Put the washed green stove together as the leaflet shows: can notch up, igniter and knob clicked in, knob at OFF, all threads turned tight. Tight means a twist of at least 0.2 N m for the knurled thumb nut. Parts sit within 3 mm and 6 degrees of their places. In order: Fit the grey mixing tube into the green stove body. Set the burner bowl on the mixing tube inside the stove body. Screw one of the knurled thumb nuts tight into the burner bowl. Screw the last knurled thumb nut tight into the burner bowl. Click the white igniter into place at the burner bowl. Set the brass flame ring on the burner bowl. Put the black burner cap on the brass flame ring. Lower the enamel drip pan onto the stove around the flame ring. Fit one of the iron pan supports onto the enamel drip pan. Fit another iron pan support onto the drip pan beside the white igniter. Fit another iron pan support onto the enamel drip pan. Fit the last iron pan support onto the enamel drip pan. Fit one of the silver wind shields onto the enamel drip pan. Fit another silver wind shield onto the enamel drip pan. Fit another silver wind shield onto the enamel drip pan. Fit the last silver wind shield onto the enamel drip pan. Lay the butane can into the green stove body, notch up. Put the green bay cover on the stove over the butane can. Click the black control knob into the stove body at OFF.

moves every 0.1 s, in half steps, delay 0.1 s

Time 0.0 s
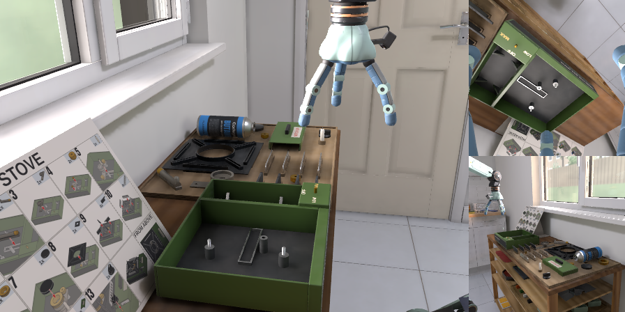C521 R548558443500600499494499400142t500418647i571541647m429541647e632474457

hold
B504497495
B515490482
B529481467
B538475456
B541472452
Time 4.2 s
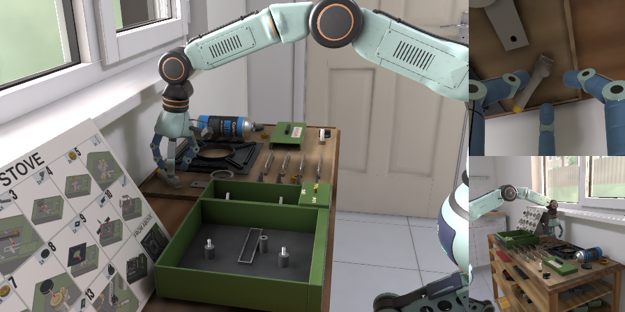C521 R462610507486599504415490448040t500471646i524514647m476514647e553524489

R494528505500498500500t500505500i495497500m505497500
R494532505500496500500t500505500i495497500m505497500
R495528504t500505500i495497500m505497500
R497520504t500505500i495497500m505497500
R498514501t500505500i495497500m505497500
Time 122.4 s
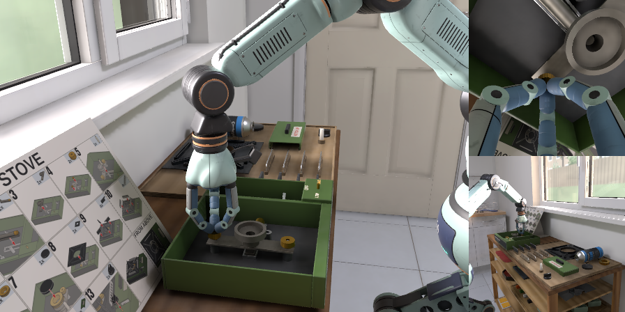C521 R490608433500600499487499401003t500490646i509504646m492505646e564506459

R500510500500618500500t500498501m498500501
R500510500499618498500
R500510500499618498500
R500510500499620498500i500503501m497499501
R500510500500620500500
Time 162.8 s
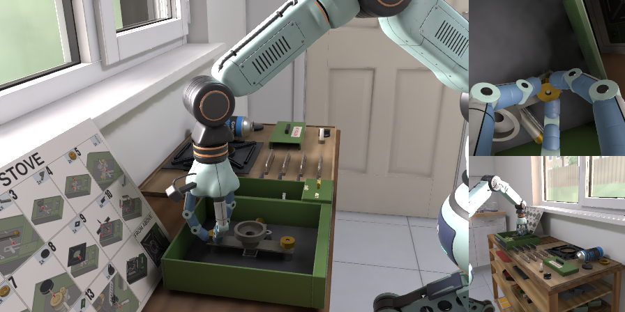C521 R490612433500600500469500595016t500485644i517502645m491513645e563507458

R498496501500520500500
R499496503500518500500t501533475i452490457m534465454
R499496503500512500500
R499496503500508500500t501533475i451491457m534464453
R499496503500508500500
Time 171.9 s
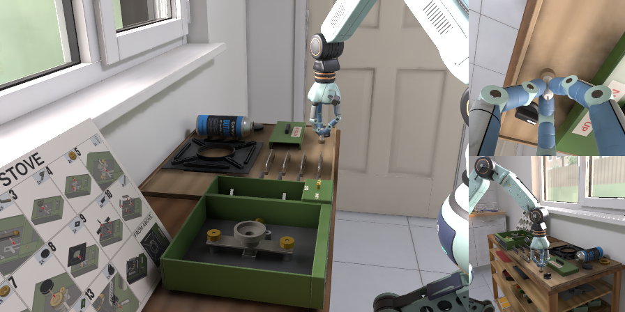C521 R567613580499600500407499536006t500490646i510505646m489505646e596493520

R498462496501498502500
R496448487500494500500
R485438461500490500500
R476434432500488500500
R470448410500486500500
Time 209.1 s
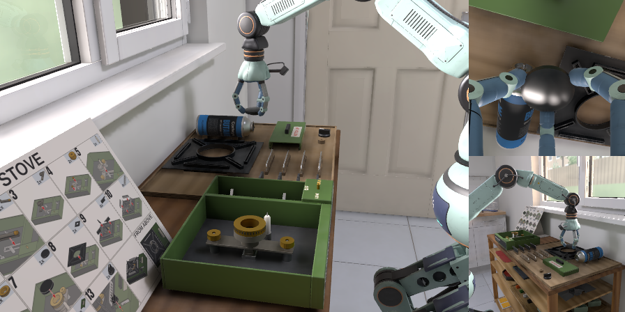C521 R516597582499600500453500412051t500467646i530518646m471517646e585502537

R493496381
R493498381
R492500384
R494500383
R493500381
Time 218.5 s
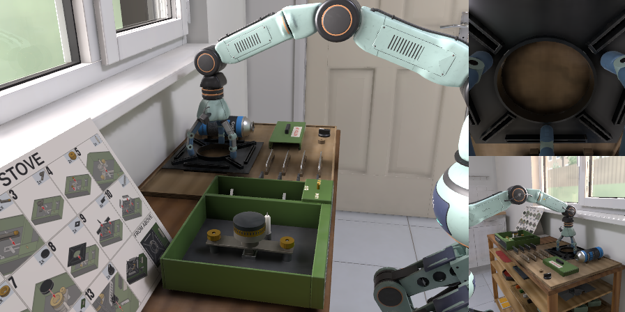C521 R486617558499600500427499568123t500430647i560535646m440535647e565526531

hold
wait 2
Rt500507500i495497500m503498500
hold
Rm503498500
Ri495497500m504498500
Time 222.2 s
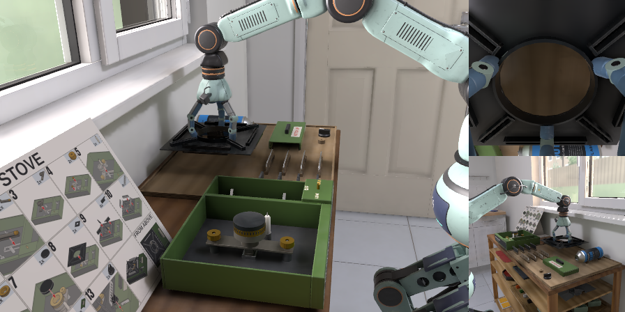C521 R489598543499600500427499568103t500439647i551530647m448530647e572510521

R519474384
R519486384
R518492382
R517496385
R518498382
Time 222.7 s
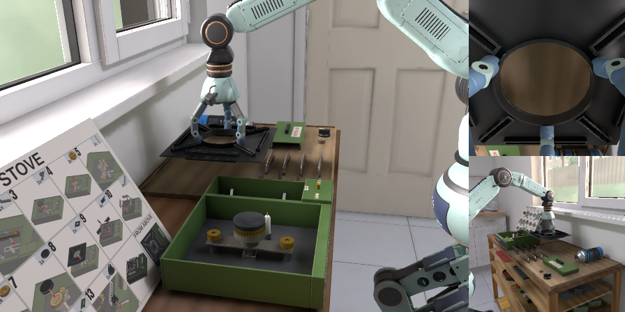C521 R493594514499600500427499569103t500439647i550530647m448530647e576502510

R519498384
R518498382500502500500
R518498382
R516498383
R516498383
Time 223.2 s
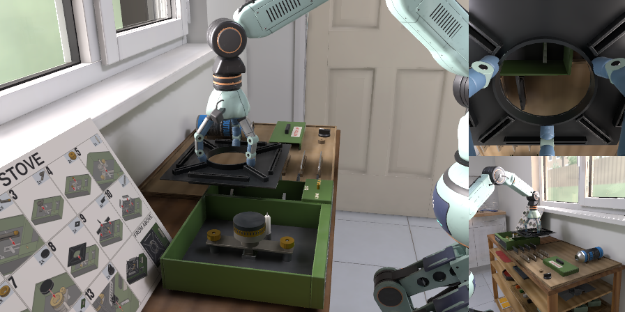C521 R498594482499600501428499569103t500439647i551529647m448530647e579499497

R518498382
R519498384
R518500382
R517502385i460478490m540478491
R516506396
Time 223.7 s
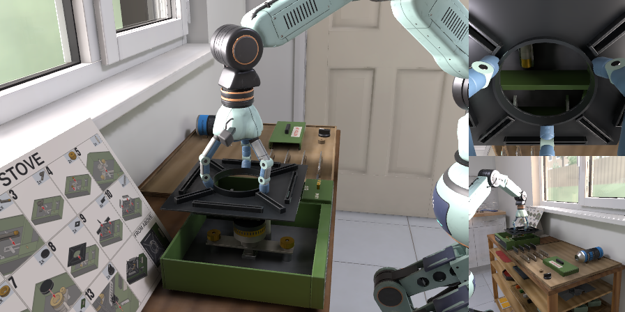C521 R503594446499600501428499569103t500439647i550529647m448530647e578504480

R515510412
R509522445
R504532471
R500522491
hold
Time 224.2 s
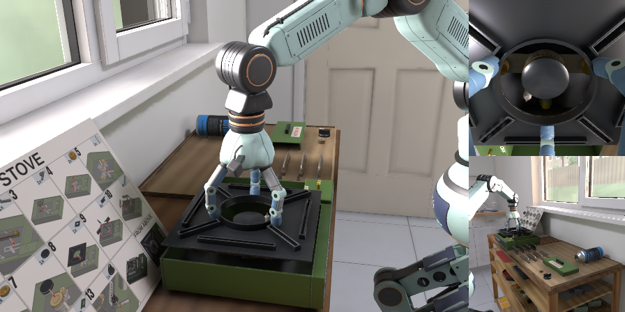C521 R506600429500600501428499569103t500439647i550530647m449530647e577509473

hold
hold
hold
R500500500
R500504500
R500506500
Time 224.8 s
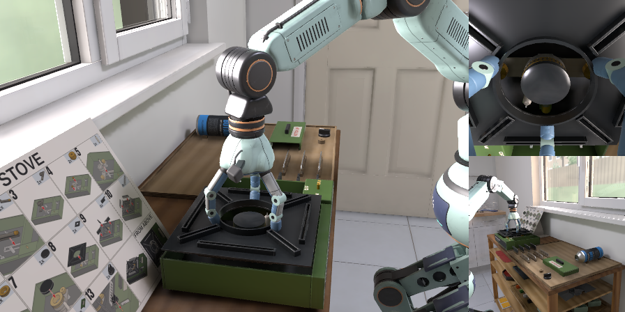C521 R506600429499600500428499569103t500439647i550530647m449530647e577509473

R498506501
R500506500
R500506500
R500506500
R500506500
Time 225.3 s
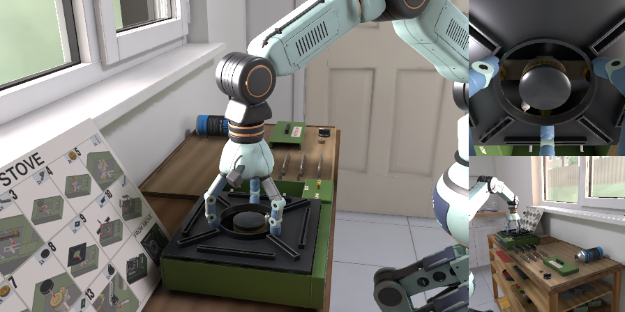C521 R506602429499600500428499569103t500439647i550530647m449530647e576510473

R500506500
R500506500
R500504500
hold
hold
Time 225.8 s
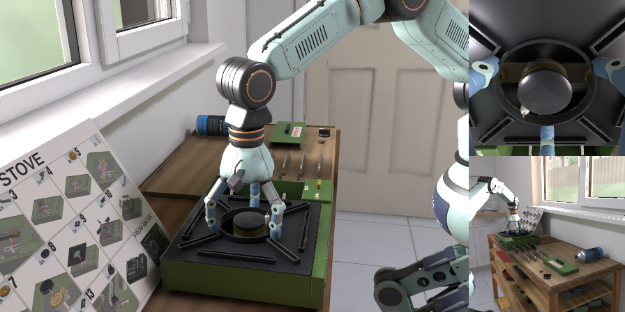C521 R506604429499600500428499569104t500438647i551530647m448530647e576511472

R500502500t500516500i479489499m521488499
Rt500499500i500500501m500500501
R500500500t500498500i502501500m498501500
Rt500496500i503502500m497502500
R500498500t500495500i505503500m495503500
R500496500i505503500m495503500
R500490500t500499500m498501500
R500486500t500501500i501500500
R500480500t500502500
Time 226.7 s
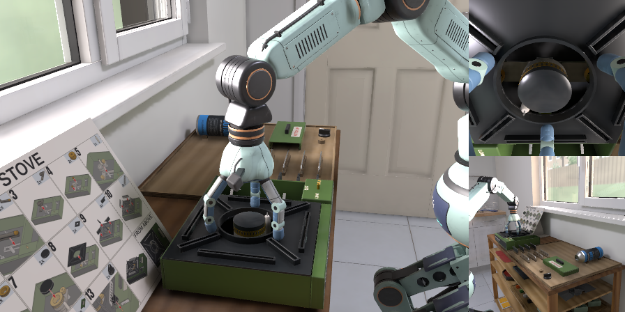C521 R506603429499600500428499569118t500432647i557533647m442534647e576511472

R500478500
R500484500
hold
hold
hold
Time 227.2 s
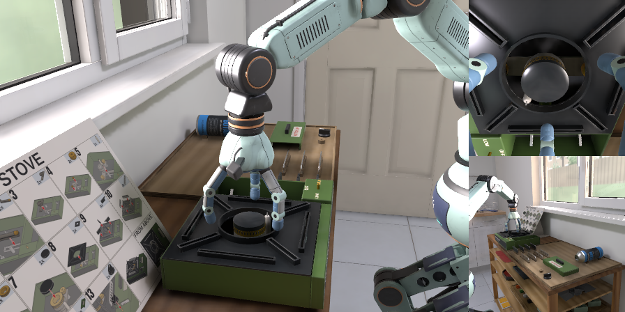C521 R506599429499600500428499569116t500434647i558533647m443534647e577509473

R502496508t500511500i490494500m509494500
R505490520500498500500
R513488549499492498500t500509500i490494500m509495500
R523490578499486498500t500505500i490494500m509495500
R525492597500482500500t500504500i490494500m510495500
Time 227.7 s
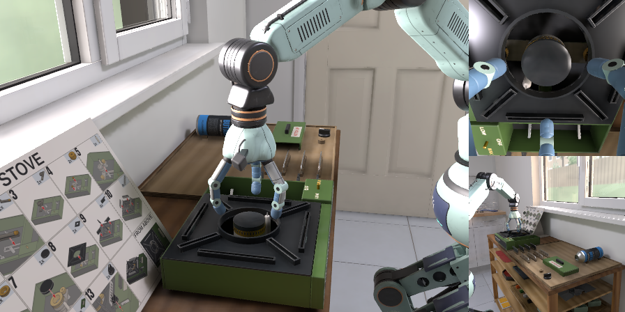C521 R508597439500600500424500565092t500445647i546526647m453527647e580503479

R527494605500478500500t500505500i490494500m510494500
R529496608502474499500t500507500i490494500m510494500
R529498608502474499500t500508500i489494500m510494500
R529502608500474500500t500511500i489494500m511494500
R529504606500474500500t500512500i489494500m511493500
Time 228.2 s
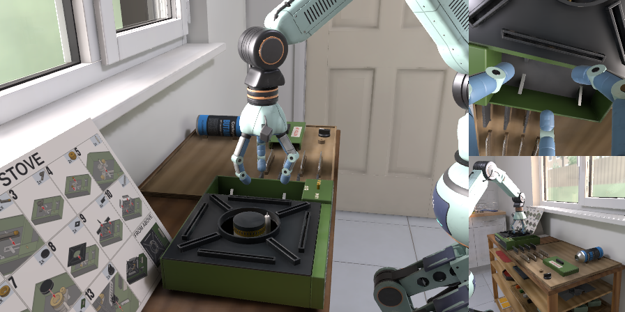C521 R516596469499600499411500545061t500456647i530517647m468519647e589491494

R529506606502474499500t500512500i493496500m511493500
R527510605502476499500t500513500i495497500m506497500
R527522600502478499500i499499499m502499499
R523536589502482499500t500511496i484491493m515492493
R514550556502490499500t500504500i498499500m502499500
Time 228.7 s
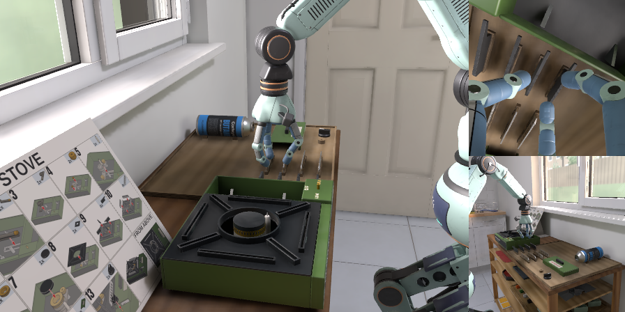C521 R524601497499600500403499525032t500474646i520511645m480512646e594486505

R505554520t500511496i487492494m514492494
R499536503500498500500t500499502i506503503m495503503
hold
hold
Rm496502501
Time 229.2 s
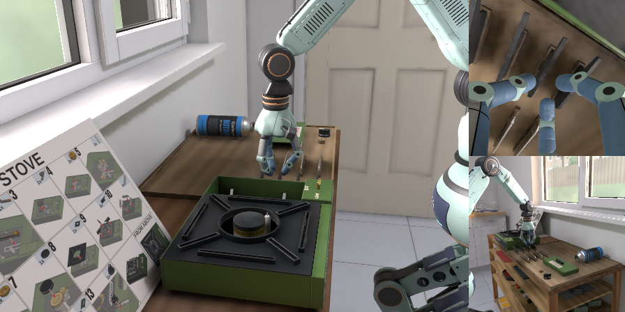C521 R524609500499600500403500523029t500476647i520511646m481511647e590489505

R501502497t500505500i496498500m504497500
R504508498
R505516497t500506500
R505522497t500505500i496498500m505498500
R503524496t500505500i496498500m505498500
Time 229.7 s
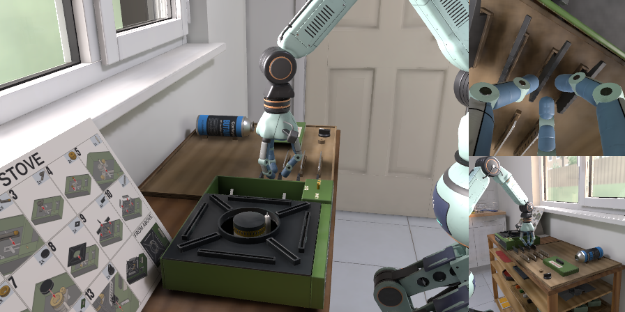C521 R525612499499600500403500523019t500483647i516509646m485508647e589490505

R504520498t500505500i496498500m505498500
R502514499t500505500i496498500m505497500
R500508500t500505500i496498500m505497500
R500506500t500501500i496498500m505497500
R500504500i496497500m500499499
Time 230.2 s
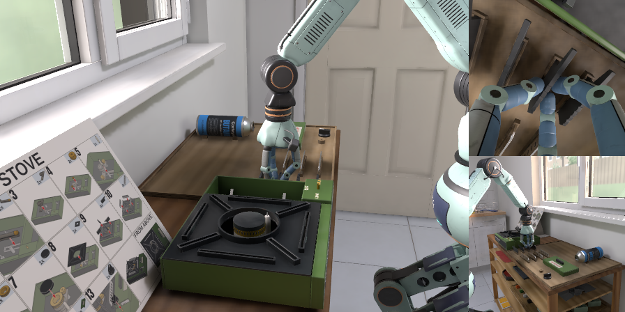C521 R526615499499600500403500523008t500488647i511507647m491506647e588491505

Ri495497500
Rt500507497i495496497m507495496
Rt500517491i484490488m519488488
Rt500525484i475484477m529482477
Rt500527482i473483475m529481475
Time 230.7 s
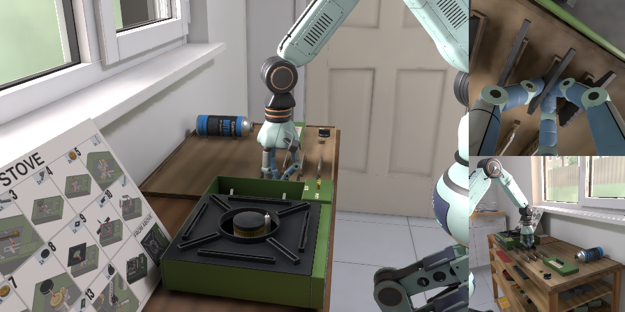C521 R526616499499600500403500523001t500489647i506505646m495505645e587491505

Ri473483475m528482474
hold
hold
R500492500
R500480500
R500462500502496499500
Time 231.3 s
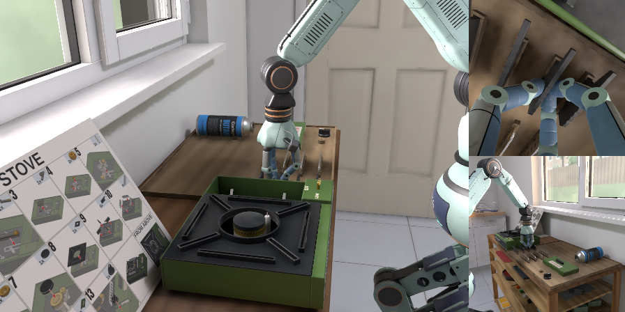C521 R526615499499600500403500523000t500490646i506504645m496505645e588491505

R499442498502488499500
R494418492500478500500
R486400485500468500500
R473398473502458499500
R459408458501452497500
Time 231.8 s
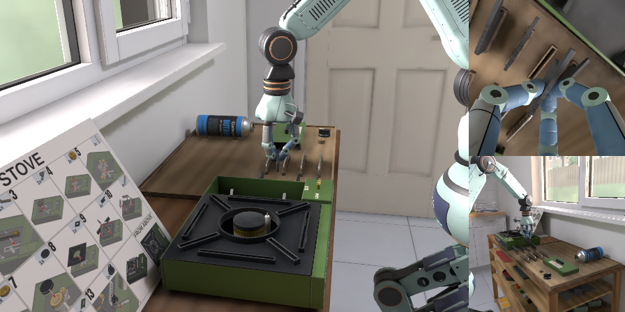C521 R524597497499600500400499507000t500490646i506504645m496505645e596485505

R442436441501452497500
R431464427499452498500
R426484421499456498500
R426496422500462500500
R436502433500470500500
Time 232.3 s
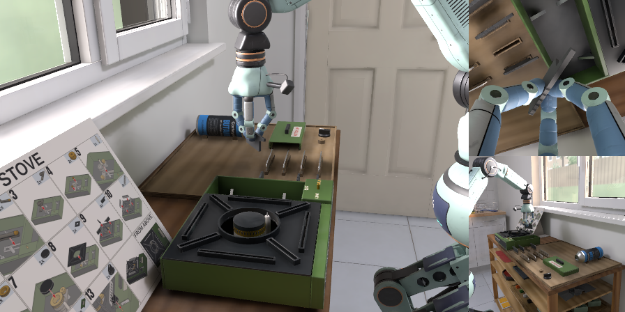C521 R506581478501600501408502460000t500490646i506504645m496505645e585494496

R453502449500480500500
R473500473
hold
hold
hold
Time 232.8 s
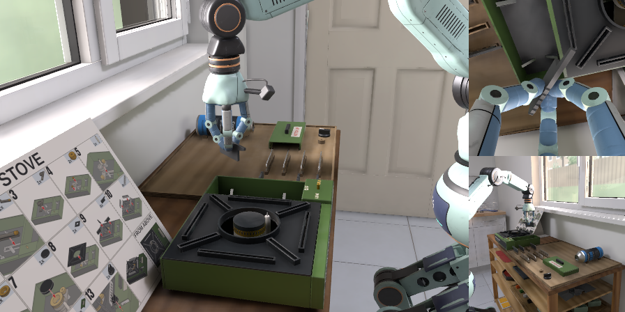C521 R497582469501600502414502449000t500490646i506504645m496505645e579500492

hold
B500504500
B500512500
B499521499
B499526499
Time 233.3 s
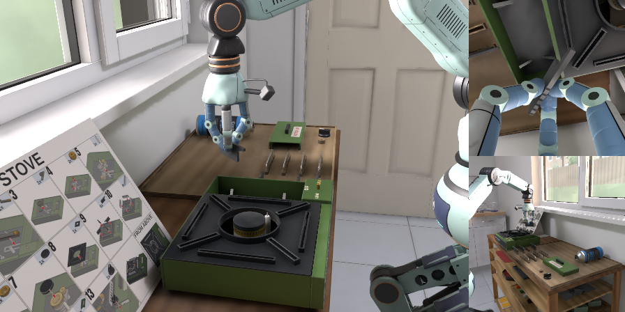C521 R497581466501600501414501449000t500490646i506504645m496505645e579500490

B499529499
B499529499
B499526499
B500521499
B500513499
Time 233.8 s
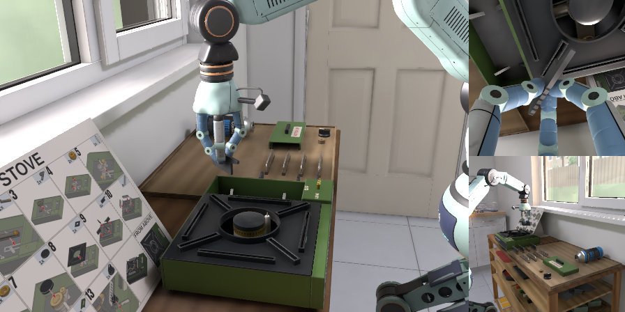C521 R494582451501600502414502449000t500490646i506504645m496505645e576500475

hold
hold
B500500500
R500492500
R499490498
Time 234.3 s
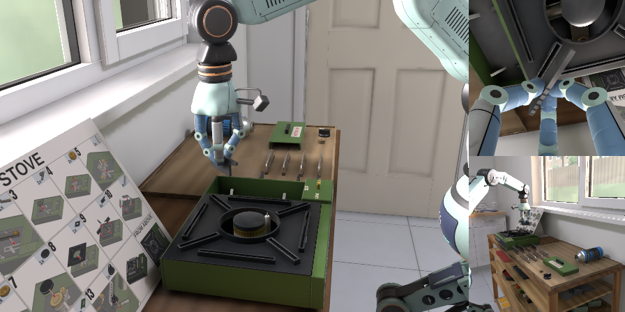C521 R493581450501600501414501450000t500490646i506504645m496505645e575500472

R500498500
R501512502
R503540501
R500562500498498501500
R500564500t500525483
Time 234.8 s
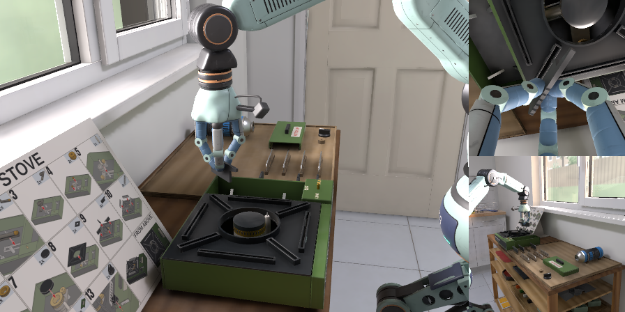C521 R493586450501600501414501449000t500490646i506504645m496505645e574500472

R500550500
R500526500500500500500
R501510502
hold
hold
